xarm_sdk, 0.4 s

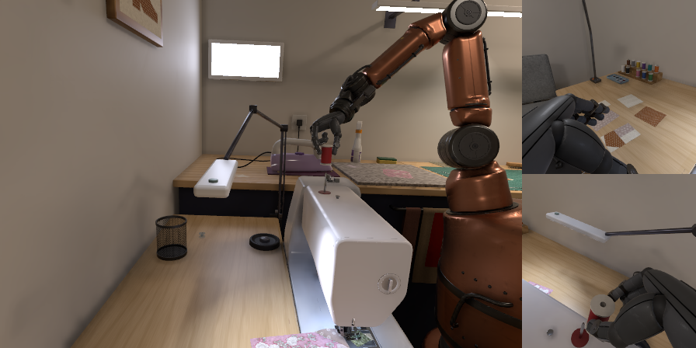R 335 -400 1072, 37 41 -83, 74 -67 0, 13, tips 13 22 104, 12 56 105, 5 38 53, -9 36 47. L 516 54 954, 41 -61 -68, -87 -48 -9, 81, tips 13 10 103, 18 -89 104, 3 -89 105, -11 -90 102. Camera 972 -2 1171, -70 -68 -22, -70 71 4
right.set_servo_cartesian([334.5, -400.1, 1071.8, -179.7, -33.8, 47.6])
right.set_gripper_position(132)
right.move_thumb(12.9, 21.8, 104.3)
right.move_index(12.3, 56.2, 105.4)
right.move_middle(5.2, 37.7, 52.7)
right.move_ring(-8.6, 35.8, 47.2)
left.set_servo_cartesian([515.9, 53.7, 954.0, -172.7, -47.0, -66.3])
left.set_gripper_position(850)
left.move_thumb(12.6, 10.3, 103.3)
left.move_index(17.8, -89.0, 104.3)
left.move_middle(3.3, -89.5, 105.3)
left.move_ring(-10.6, -90.1, 102.1)

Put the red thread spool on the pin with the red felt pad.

right.set_servo_cartesian([348.7, -387.4, 1056.3, -180.6, -33.8, 48.1])
right.set_gripper_position(0)
right.move_thumb(14.8, 42.4, 97.5)
right.move_index(16.3, 35.5, 97.6)
right.move_middle(5.2, 37.2, 52.9)
right.move_ring(-8.6, 35.4, 47.9)
left.set_servo_cartesian([516.0, 53.7, 953.9, -172.7, -47.0, -66.3])
